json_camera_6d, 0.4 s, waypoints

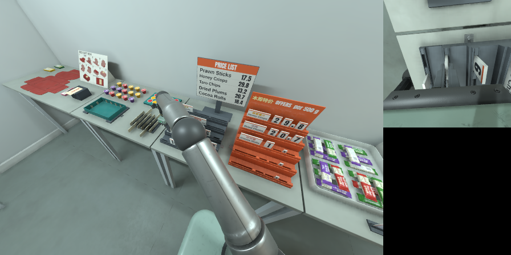R -146 4 820, 0 68 73, 41 -67 62, 5. Base. Camera 684, 0 -68 -73
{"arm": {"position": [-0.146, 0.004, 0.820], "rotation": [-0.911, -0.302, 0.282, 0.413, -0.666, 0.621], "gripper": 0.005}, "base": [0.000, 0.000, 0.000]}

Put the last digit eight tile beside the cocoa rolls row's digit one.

{"arm": {"position": [-0.140, -0.028, 0.783], "rotation": [-0.911, -0.302, 0.281, 0.413, -0.666, 0.622], "gripper": 0.000}, "base": [0.000, 0.000, 0.000]}
